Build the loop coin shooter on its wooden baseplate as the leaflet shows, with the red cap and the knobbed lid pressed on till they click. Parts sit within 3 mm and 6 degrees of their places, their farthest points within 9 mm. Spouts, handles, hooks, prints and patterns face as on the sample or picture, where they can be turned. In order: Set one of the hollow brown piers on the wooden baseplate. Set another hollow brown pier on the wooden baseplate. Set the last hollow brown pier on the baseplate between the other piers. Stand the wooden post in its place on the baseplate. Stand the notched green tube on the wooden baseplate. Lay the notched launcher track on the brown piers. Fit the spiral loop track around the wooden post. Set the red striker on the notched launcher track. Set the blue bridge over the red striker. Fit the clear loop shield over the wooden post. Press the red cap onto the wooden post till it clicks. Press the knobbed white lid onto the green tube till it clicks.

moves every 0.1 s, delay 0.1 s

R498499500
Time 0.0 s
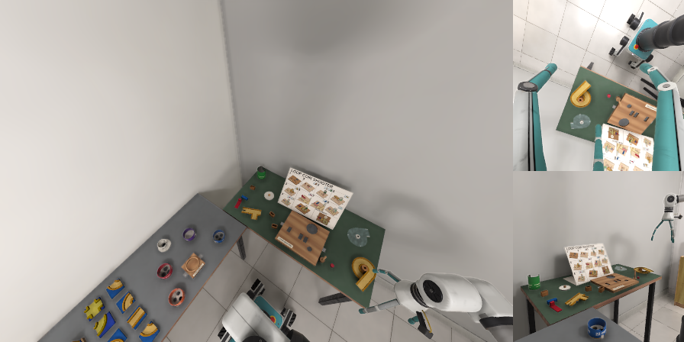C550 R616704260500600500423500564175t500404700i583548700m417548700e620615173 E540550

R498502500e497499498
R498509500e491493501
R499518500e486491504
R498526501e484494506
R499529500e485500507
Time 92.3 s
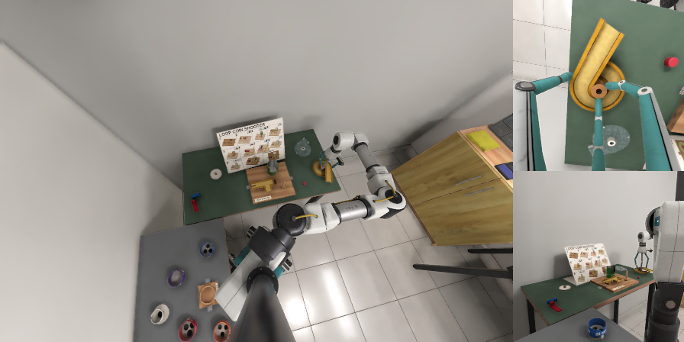C564 R607752379500600500401500513058t500437700i518511700m481511701e619661291 E452564

R498494499500499499500
R497487499500497499500
R493481497500491500500
R488479494500485500500e500496500
R485481492500480500500e500499499
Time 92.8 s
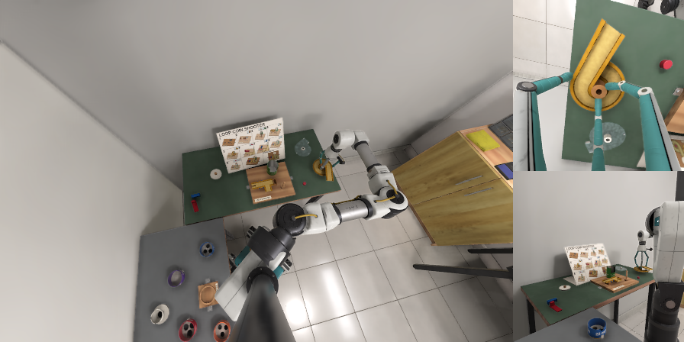C564 R605747378500600500400500505057t500437700i517512700m482510701e619659290 E452564

R483484492500477500500
R483487492500476500500
R483489491499476500500
R483491491499477500500
R483492491500477500500e500499500
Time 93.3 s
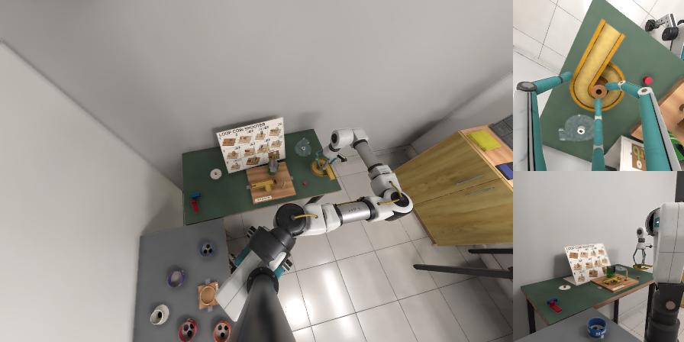C564 R598741374500600500405500470057t500437700i517512700m482510701e620656288 E452564

R483493491500477500500e500502499
R484493491500477500500
R483493492500477501500
R483493492500477501500
R483494492500476500500
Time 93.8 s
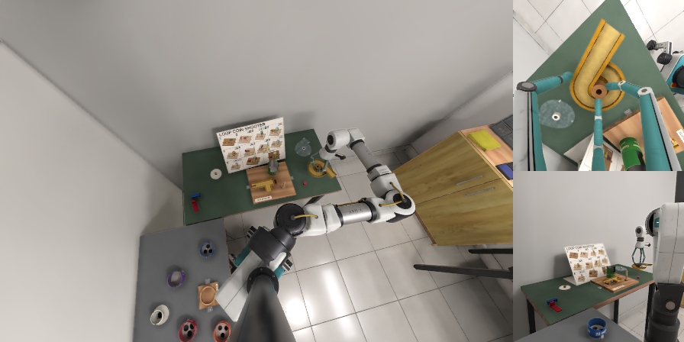C564 R592739370500600500421500439057t500437700i517512700m482510701e620655286 E452564

R483494492500476500500e500501501
R483494492500477500500e500503501
R483494492500477500500
R484494491500477500500
R483494491500476500500
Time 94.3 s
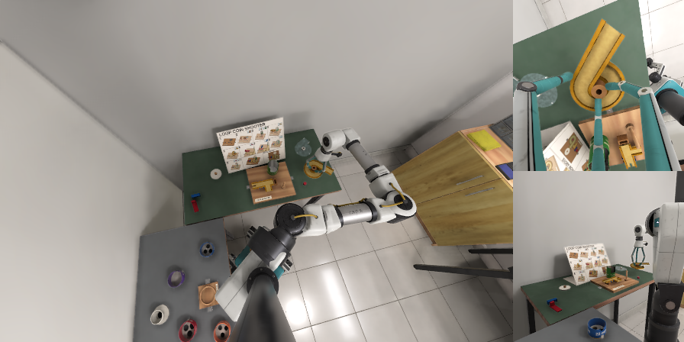C564 R584737367500600500450500413057t500437700i517512700m482510701e621654285 E452564

R483494491500477500500
R483494492500477500500e500501502
R483494492500477500500e500502502
R484495492500476500500e500502502
R483495491500476500500e500500502
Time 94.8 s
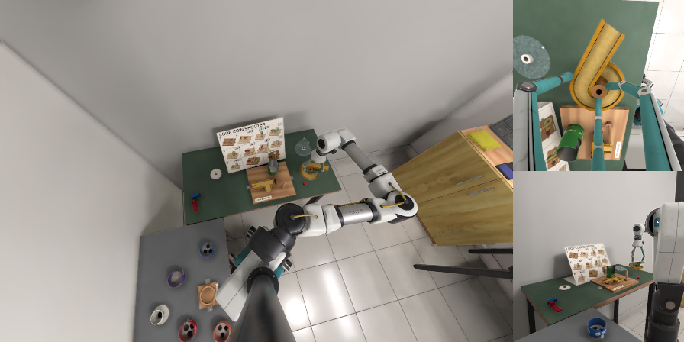C564 R577735364500600501484501401057t500437700i517512700m482510701e621653285 E452564

R483494491500477500500e500500502
R483494491500477500500e500500502
R483494492500477500500e499500505
R484494492500477500500e499500505
R483494492500477500500e500500504
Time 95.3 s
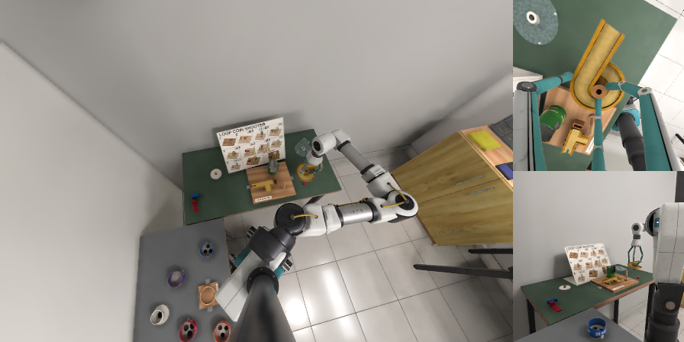C564 R571733360500600501516501401057t500437700i517512700m482510701e621653285 E452564

R484494491500477500500e499500504
R483494491500476500500e499500505
R483494491500476500500
R483494492500476500500
R484495492500477500500
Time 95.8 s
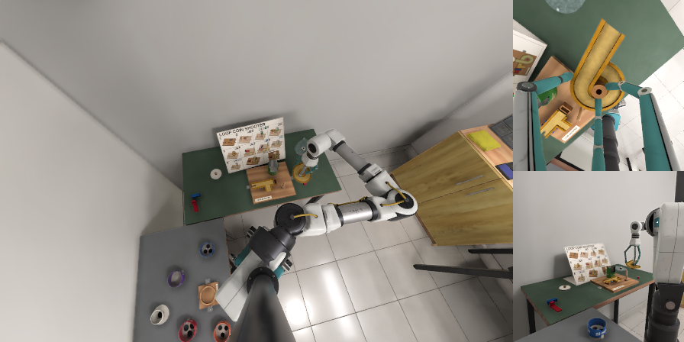C564 R564731357500600501550501413057t500437700i517512700m482510701e620652287 E452564

R484494492500477500500e499501506
R483494491500477500500e499502506
R483494491500477500500e499502506
R483495491500477500500e498501508
R483495492499477500500e500500507
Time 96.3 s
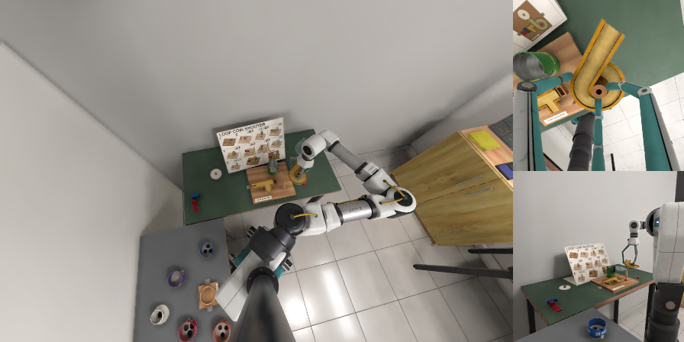C564 R557729353500600501579501438057t500437700i517512700m482510701e620652289 E452564

R483494492499476500500e499500509
R484494491500476500500e497500509
R484494491500477500500e498501508
R483494491500477501500
R483494492500477501500
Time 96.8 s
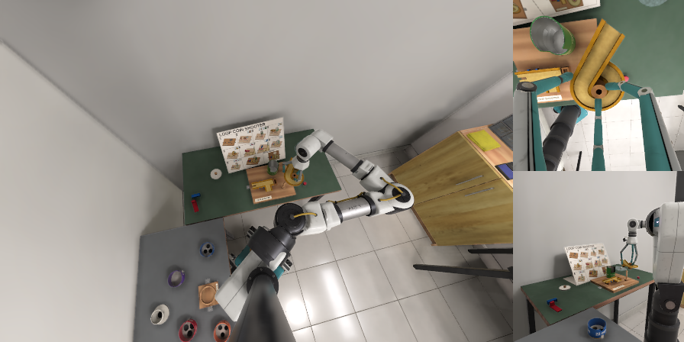C564 R551727350500600500594500466057t500437700i517512700m482510701e619652293 E452564

R483494492500477500500
R484494492500477500500
R483494491500476500500e497502511
R484495491500476500500e497504510
R484496491500477500500
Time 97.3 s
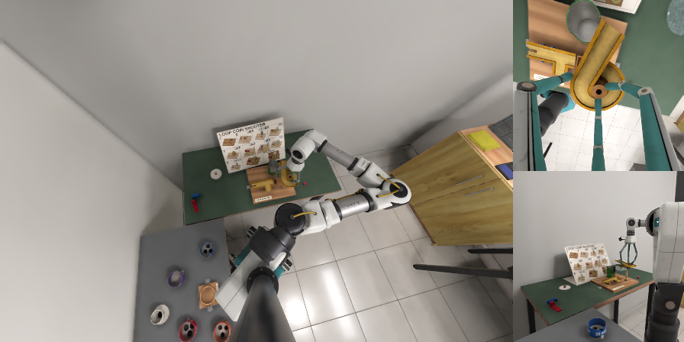C564 R543725346499600500600501505057t500437700i517512700m482510701e618652298 E452564

R486498492500481500500
R489500494500485500500
R493501496
R497501498
hold
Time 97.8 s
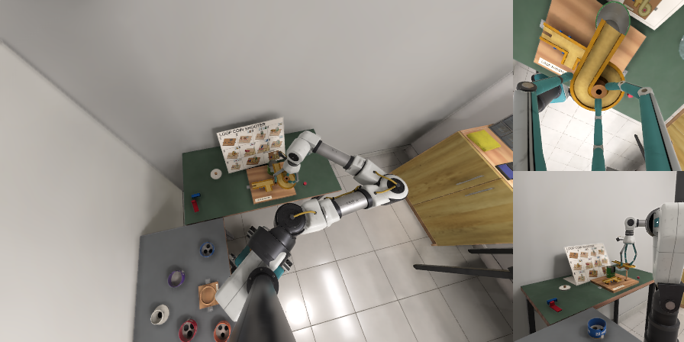C564 R540725345499600500598500522057t500437700i517512700m482510701e617652301 E452564

hold
hold
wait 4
R498502499498498498500
R497505499497497497500
R497507500497497497500
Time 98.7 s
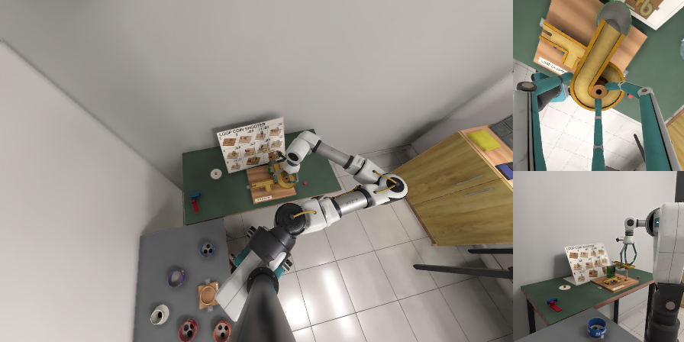C564 R540726345501600498597499523057t500437700i517512700m482510701e617651303 E452564

R498508500
R499509499
R500511499
R500515499e499503500
R499519499e499504501
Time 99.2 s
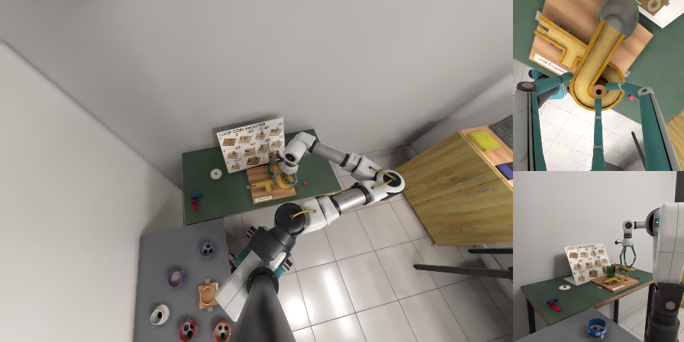C564 R540731345503600497597498525057t500437700i517512700m482510701e616651305 E452564

R499521499
R500521499
R500520499
R500518499
R499514499
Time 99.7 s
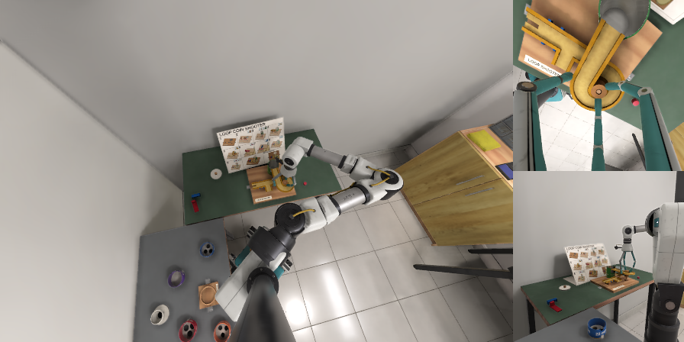C564 R540740344503600497597498525057t500437700i517512700m482510701e616651307 E452564

R499510499
R499508499
R499507499
hold
R499504500t500500499i499496500
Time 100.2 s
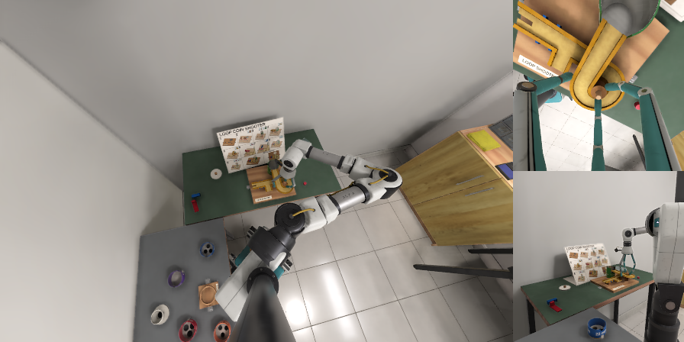C564 R540744345502600497597499525057t500438700i516512699m480510701e615651308 E452564

Ri498493500
Ri499491500
Ri497491499
Rt500491499i506499500m495503500
Rt500490499i505501500
Rt500490499i503503499
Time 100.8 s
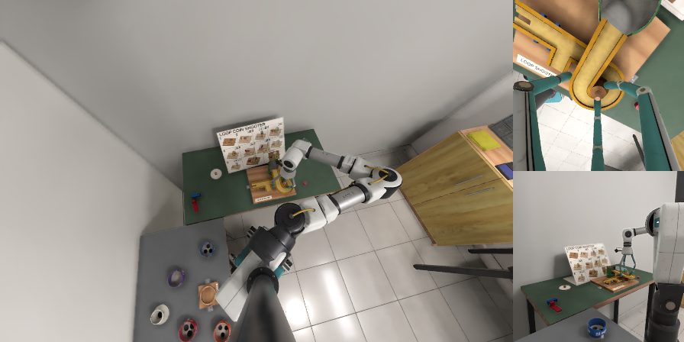C564 R540744345503600497597498525067t500428698i521508700m478511700e615651308 E452564

Rt500495500i503506500m494504500
Ri502504500m496503500
Rt500499501m498502500
Rt500501501i501501500m502500500
Rt500502501m502500499
hold
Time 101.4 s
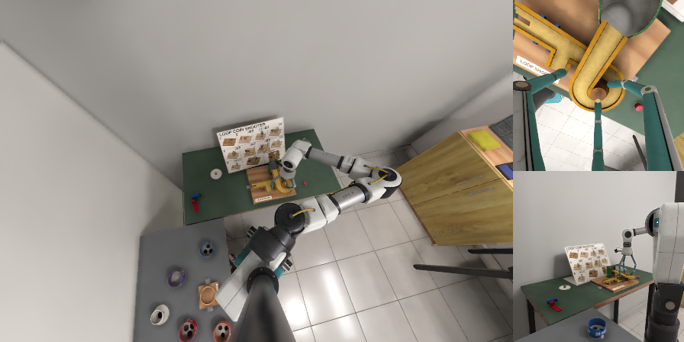C564 R540745344502600497597498525075t500425699i524514700m475514700e615651308 E452564

hold
R500491499e501504496
R500484499t500501500i501501499
R501480501
R502481504
R508486513501500501500
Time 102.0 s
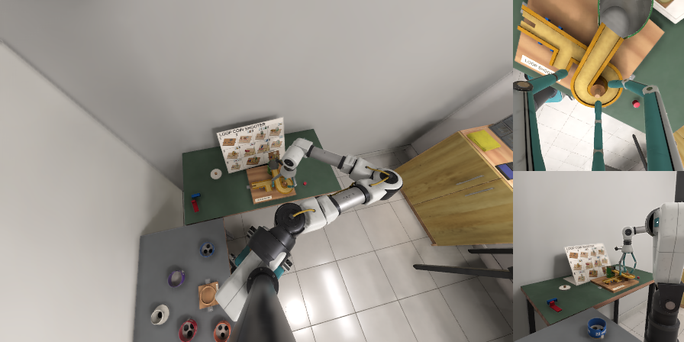C564 R540739346502600497597499525075t500426699i525514699m475514699e616652306 E452564

R514492523502500502500
R518499527502500502500e504502490
R517505526502500502500e503503493
R511509518e501504498
R505512509e501504499
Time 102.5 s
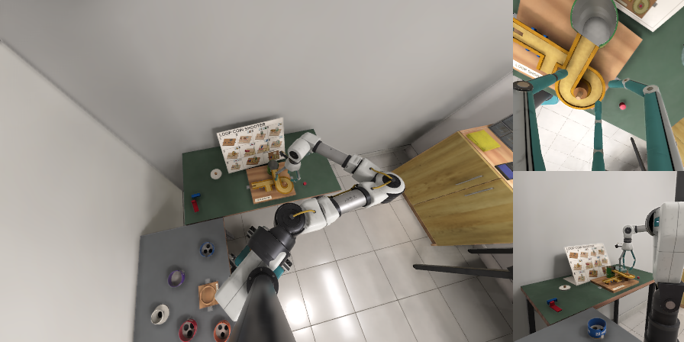C564 R546740355500600499597501525075t500426699i525514699m475514699e617653303 E452564

R501511502501500500500e500504500
R499510499e500501501
R499508499e500500501
R500510499t500500501
R500511499t500501502
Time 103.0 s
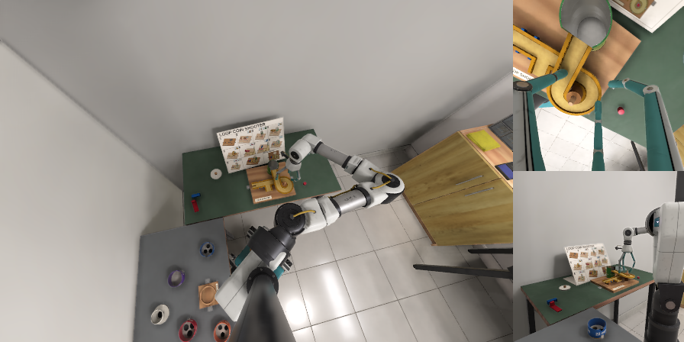C564 R546743357498600500597502524076t500425699i525514699m475514699e617653303 E452564

R500511499t500503502
Rt500504502
R501508498t500505502
Rt500505502
Rt500506502
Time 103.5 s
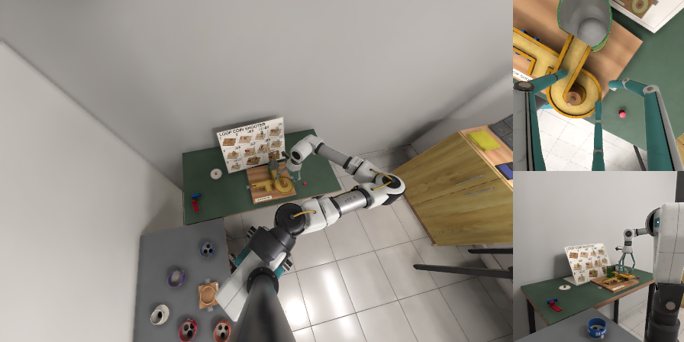C564 R546744357495600499597505524076t500426700i525514699m475514699e617653302 E452564

Rt500506501
R500505498
R501498498t500506500
R500489498t500506500
R494477497501500495500e498498507
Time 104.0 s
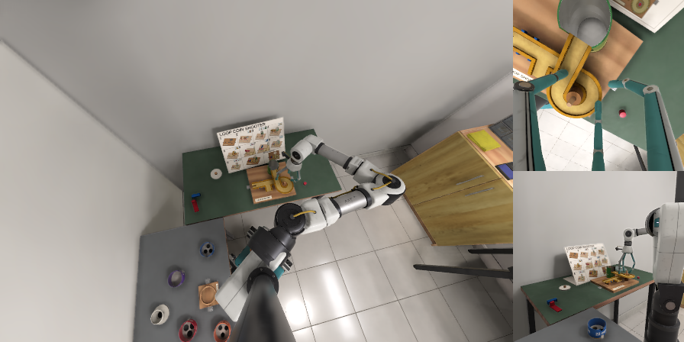C564 R547744356497600499597503524073t500430700i525515699m475514699e617653302 E452564

R485468495501502497500t500500499e497498510
R472469492500505498500t500496499e493502520
R460476489500507499500t500495500
R450486487500508499500
R444493486500509500500t500498500
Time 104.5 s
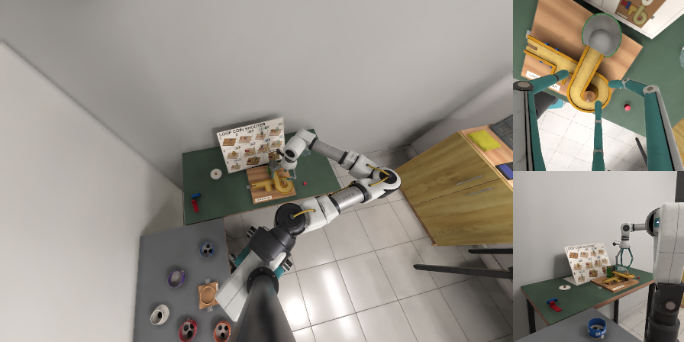C564 R534733353499600500599501517075t500427699i525515699m475514699e613653312 E452564

R440499484500510500500
R438502484500511500500
R436504484500511500500
R435505483500512500500
R435506483500512501500
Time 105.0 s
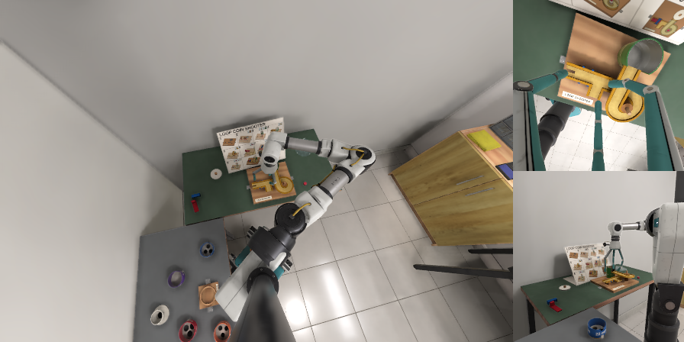C564 R508734347500600500600500501075t500426699i525515699m475514699e595654339 E452564

R436506483500512501500
R436506483500511501500e436505547
R436506482500511500500
R436505483500511500500
R436506482500511500500
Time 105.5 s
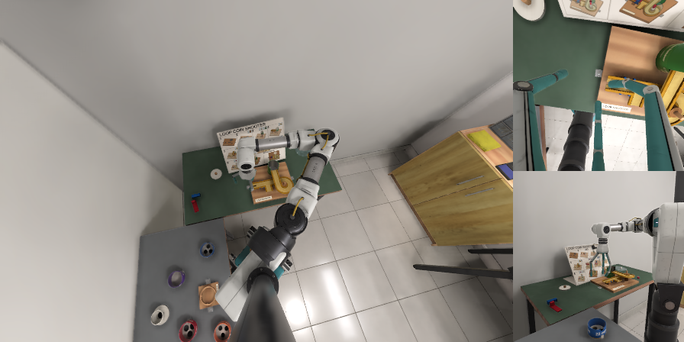C564 R480737340500600500599500484075t500426699i525515699m475514699e565656360 E452564

R437506482500511501500
R436506482500512501500
R436505483500512501500
R436506483500511501500e431505507
R436506483500511501500
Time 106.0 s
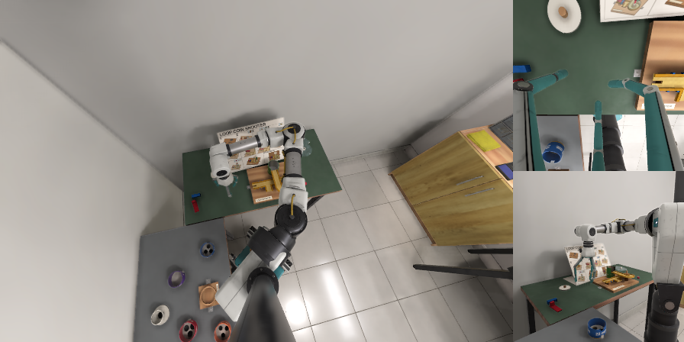C564 R452740333500600500595500467075t500426699i525515699m475514699e533659368 E452564

R437506483501511501500
R437506482501511501500
R436506483501511501500
R436505483500511501500
R437505483500511501500
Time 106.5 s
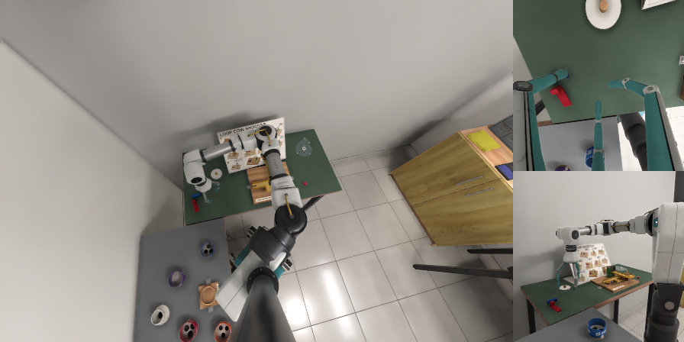C564 R425743326500600500588500452075t500426699i525515699m475514699e503662366 E452564

R440507484500511501500
R445508485500510501500
R458510488501508501500e464505484
R473511492501505501500e476504488
R487508496
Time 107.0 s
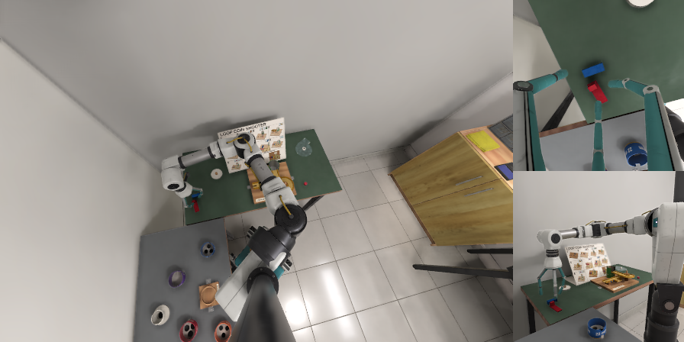C564 R404747321500600500580500441075t500426699i525515699m475514699e484665358 E452564

R495504498
hold
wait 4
R501498498
hold
hold
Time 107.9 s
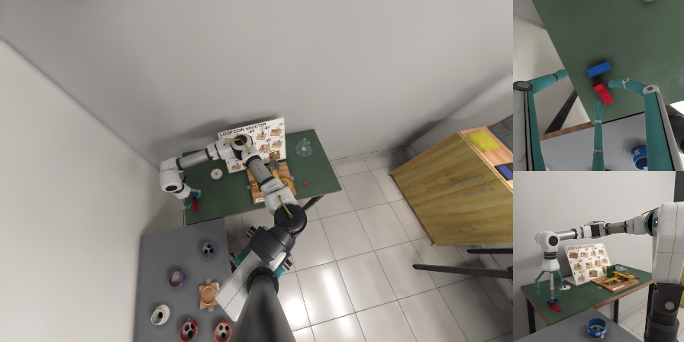C564 R402749321500600501580501440075t500426699i525515699m475514699e483666358 E452564

hold
Rt500515500i494497500m506497500
Rt500521501
Rt500521501
Rt500519500
